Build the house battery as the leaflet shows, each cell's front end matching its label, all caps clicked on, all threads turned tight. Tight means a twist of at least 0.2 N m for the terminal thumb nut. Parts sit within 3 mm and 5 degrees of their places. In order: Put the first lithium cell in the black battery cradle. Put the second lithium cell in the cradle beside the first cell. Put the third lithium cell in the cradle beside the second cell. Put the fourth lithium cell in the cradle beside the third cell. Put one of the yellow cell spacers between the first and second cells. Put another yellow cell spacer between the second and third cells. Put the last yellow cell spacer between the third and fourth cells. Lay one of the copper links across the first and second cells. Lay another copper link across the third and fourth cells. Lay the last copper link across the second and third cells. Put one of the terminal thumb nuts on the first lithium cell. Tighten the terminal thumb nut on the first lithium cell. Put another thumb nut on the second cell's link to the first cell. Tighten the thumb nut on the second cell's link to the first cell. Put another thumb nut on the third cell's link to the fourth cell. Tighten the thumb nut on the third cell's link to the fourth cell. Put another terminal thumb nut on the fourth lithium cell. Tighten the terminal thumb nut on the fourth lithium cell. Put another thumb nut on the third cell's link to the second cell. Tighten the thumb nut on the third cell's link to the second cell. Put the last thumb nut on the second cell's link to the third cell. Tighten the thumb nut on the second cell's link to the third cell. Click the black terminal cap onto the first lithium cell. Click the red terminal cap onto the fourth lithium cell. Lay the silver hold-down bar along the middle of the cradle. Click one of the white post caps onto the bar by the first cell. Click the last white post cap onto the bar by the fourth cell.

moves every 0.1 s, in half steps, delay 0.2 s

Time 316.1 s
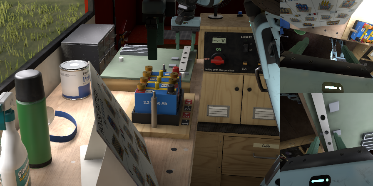C523 R546642698501600505401500517048e614582731 L511585515501600500518500598110e566536463

R500500500
hold
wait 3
R499508498
R499518498
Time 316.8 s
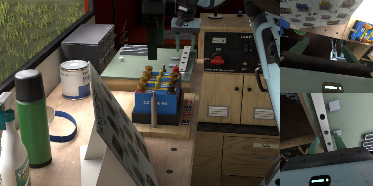C523 R546643698501600506401500517048e614582731 L511585516501600500518500598110e566536463

R498530496
R498536496
R499530498
R500518500
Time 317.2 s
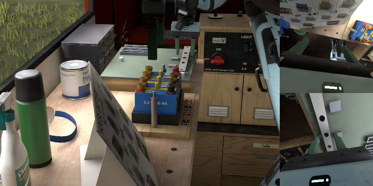C523 R546648698501600506401500517048e613583731 L511585515501600500518500598110e566536463

R500508500
R500504500500500500460
R500500500500500500460
R500500500500500500460
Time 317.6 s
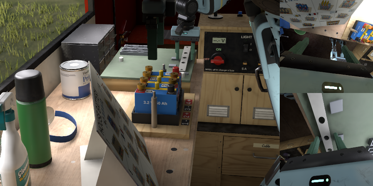C523 R546651698501600506401500517048e613583730 L511585516501600500518500598110e566536463

R500500500500500500472
R500496500
R499486498
R498470496
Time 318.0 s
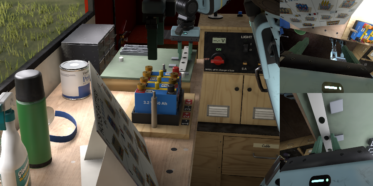C523 R546651698501600506401500517028e613583730 L511585515501600500518500598110e566536463

R497444490
R494422476
R483426441e453460494
R470444405e418444484
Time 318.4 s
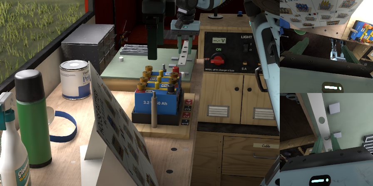C523 R545643696501600506401500517028e613582730 L511585516501600500518500598110e566536463

R462460382497500499500e395444471
R461468371e386446458
R461470366e381448445
R461470366496498500500e385452433
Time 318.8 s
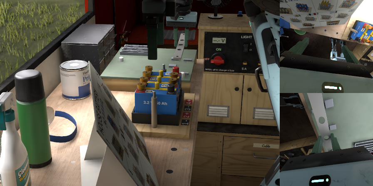C523 R539631676501600505401500517028e597572727 L511585515501600500518500598110e566536463

R459470367e391456423
R458470366496498500500e397462413
R459472367e407464405
R458470366496500500500e416466398
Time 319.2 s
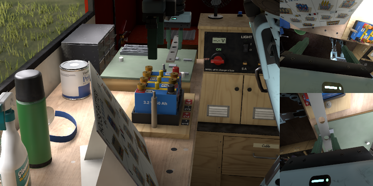C523 R530625647501600504401500516028e573561713 L511585516501600500518500598110e566537463

R459470367496500500500e427478396
R461472371e436482392
R463480383e449488400
R469496403496498502500e459502413
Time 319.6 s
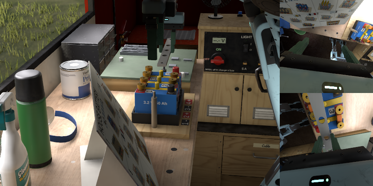C523 R522619619501600502401501516028e554555691 L511585515501600500518500598110e566537463

R480524438e472514445
R487548468498500501500e479524470
R492550490e486524487
R497540499e492518498
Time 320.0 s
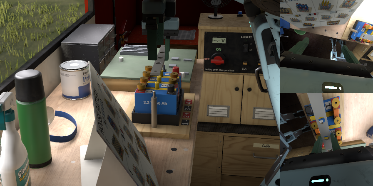C523 R516620601500600501401500515028e545555672 L511585515501600500518500598110e566537463

R498522501
R501516502
R500506500
hold
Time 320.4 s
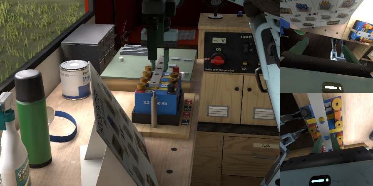C523 R516628600500600501401500515028e543559671 L511585515501600500518500598110e566537463

hold
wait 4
R501508502
R499516503
R499520503
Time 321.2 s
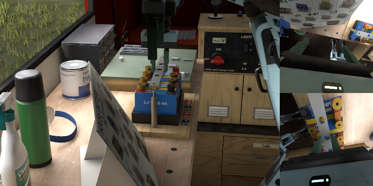C523 R516629600500600501401500515028e543559671 L511585515501600500518500598110e566537463

R500518500
R500522500
R501524502
R501522502
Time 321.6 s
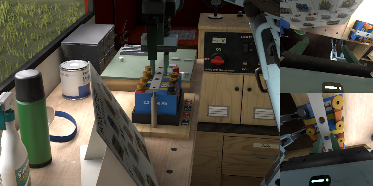C523 R516633601500600501401500515028e542561671 L511585516501600500518500598110e566537463

R500518500
R500512500
hold
hold
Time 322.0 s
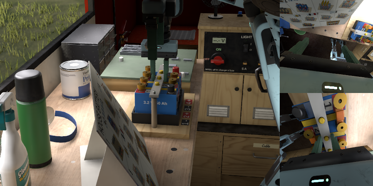C523 R516637601500600501401500515028e541564671 L511585515501600500518500598110e566537463

R500500500500500500510
R500500500500500500508
hold
hold
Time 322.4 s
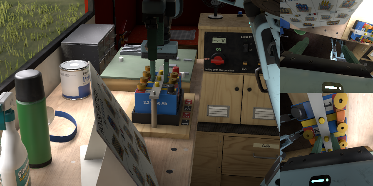C523 R516638601500600501401500515035e541564671 L511585515501600500518500598110e566537463

R500494500
R500482500
R501462502e507478501
R504442507e514464504
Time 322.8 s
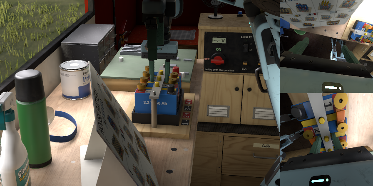C523 R516638601500600501401500515036e541564671 L511585515501600500518500598110e566537463

R511442524500502500500
R523462549500508500500
R536490578500512500500
R544510601500516500500e549498594
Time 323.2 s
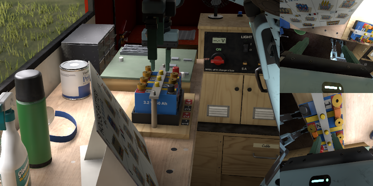C523 R517627603500600501401500516036e544558674 L511585515500600500518500598110e566537463

R551520613500518500494e561506603
R555522616500520500500e573510604
R553524617500520500500e583516601
R552524615500520500500
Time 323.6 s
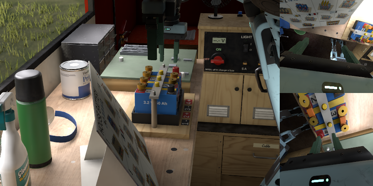C523 R526628623500600501404499527036e554557693 L511585516501600500518500598110e566537463

R546536600501516497500
R534548575501510497500
R520554544502506499500
R509550520
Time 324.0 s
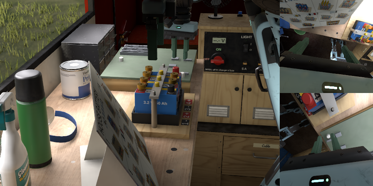C523 R537633647499600500408500540030e573563713 L511585516501600500518500598110e566536463

R503538505
R498524501
R498514501
R500506500
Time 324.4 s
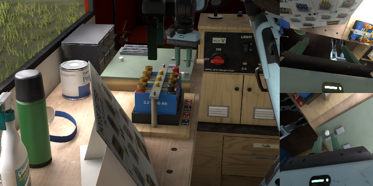C523 R540644653500600501409500542030e577569718 L511585515501600500518500598110e566536463

hold
hold
hold
hold
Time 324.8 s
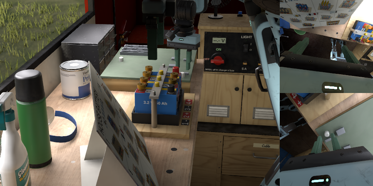C523 R540646653500600501409500542030e576570717 L511585515501600500518500598110e566536463

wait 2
R498508501500500500508
R496516502e497498499
R498526501500498500497
R498528501
R500526500
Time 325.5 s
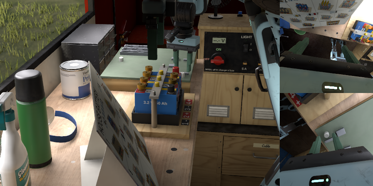C523 R539648653500600501409500542035e576570717 L511585516501600500518500598110e566536463

R498516501
R500508500
R500502500500500500469
hold
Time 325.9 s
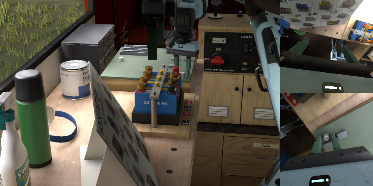C523 R539653653500600501409500541031e574572717 L511585516501600500518500598110e566536463

R500500500
hold
R500498500
R500488500
R500474500
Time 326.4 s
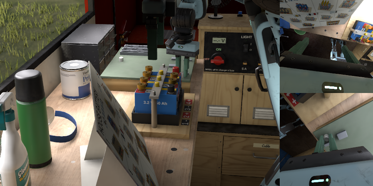C523 R539653653500600501409500541017e574572717 L511585515501600500518500598110e566536463

R502448499
R499426494
R493420474500502500500e495454487
R484426450499504498500
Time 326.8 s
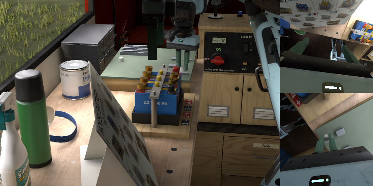C523 R539645653500600501409499541017e576570717 L511585516501600500518500598110e566536463

R473446417501506497500
R461462391500508500500
R458474379500510500500e414462401
R458474379498512501500e423470394
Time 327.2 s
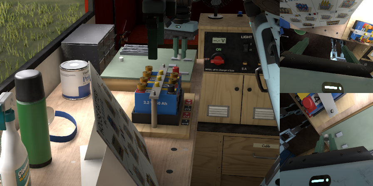C523 R535631640500600501411500545017e569561710 L511585516500600500518500598110e566537463

R460474378500512500500e433474391
R460474378500512500500e441484389
R458474379498512501500e452488387
R458476379498512501500e460492383
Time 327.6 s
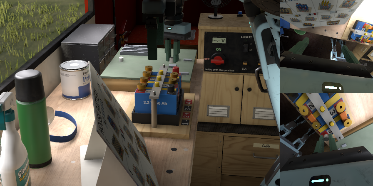C523 R526625614500600502415499552017e552554687 L511585516500600500518500598110e566537463

R458472379498510501500e471492381
R460474383498510501500
R463486395500510500500
R466498409500508500500
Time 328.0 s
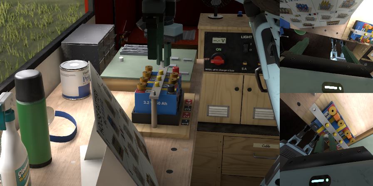C523 R517619587500600501419500559017e543552662 L511585515500600500518500598110e566537463

R475522438
R487540468e494520464
R494542489
R497532499
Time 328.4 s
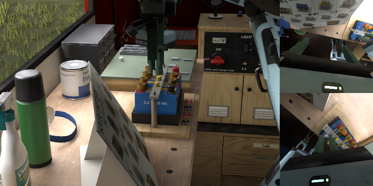C523 R511621570501600502422500563017e540556641 L511585515501600500518500598110e566536463

R498522501
R498514501
R498508501
hold
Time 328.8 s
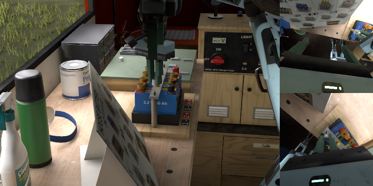C523 R511627570500600501422499563017e539559640 L511585516500600500518500598110e566537463

hold
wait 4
R498508501
R498518501498500501500
R498522501
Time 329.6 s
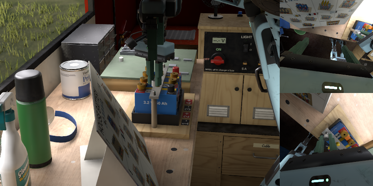C523 R511628570500600501422499563017e539560640 L511585515501600500518500598110e566537463

R498520501
R500522500
R500524500
R500524500
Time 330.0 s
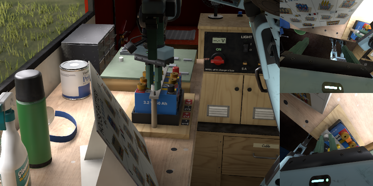C523 R510632570500600501422500563017e538562640 L511585516501600500518500598110e566537463

R500520500
hold
hold
R498510501
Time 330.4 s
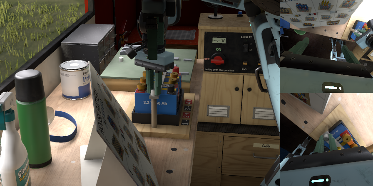C523 R510635570500600500422499563017e538564640 L511585515500600500518500598110e566537463

R500504500
R500498500e504490498
R500494500
R500492500
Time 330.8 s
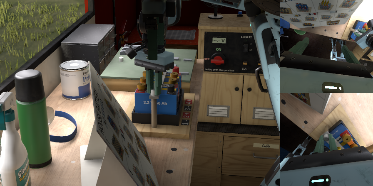C523 R510635570500600500422500563017e538564640 L511585515501600500518500598110e566537463

hold
hold
R498492501501500502511
hold
hold
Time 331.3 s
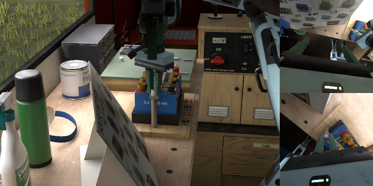C523 R510635570500600501422500563017e538563640 L510585515501600500518500598110e566537463

hold
R500496500
R503482501
R499464510500502500500
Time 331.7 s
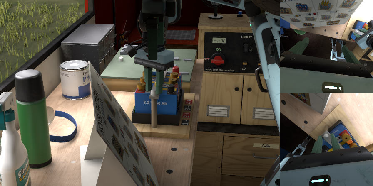C523 R510634570499600501422499563028e538562640 L511585515501600500518500598110e566537463

R494448526
R487456555500504500500
R479480591500508500500e509480582
R473504617499512498500e507494596
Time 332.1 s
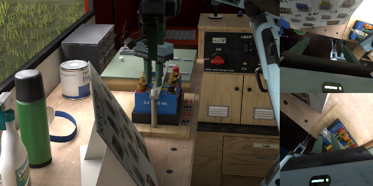C523 R510627572499600501423499563028e539559642 L511585515501600500518500598110e566537463

R468510629499514498500e515498606
R469514634500516500500
R469512634501518502500
R470514635500518500500e529512594
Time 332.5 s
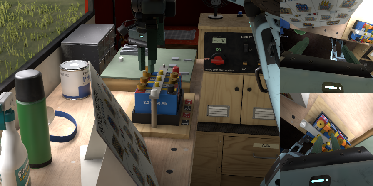C523 R504626595500600500428500569028e541557662 L511585516501600500518500598110e566537463

R469512634500518500500e533510585
R467512635500518500504e532512574
R467516635502518499500e532516567
R467512635502518499500e531520561
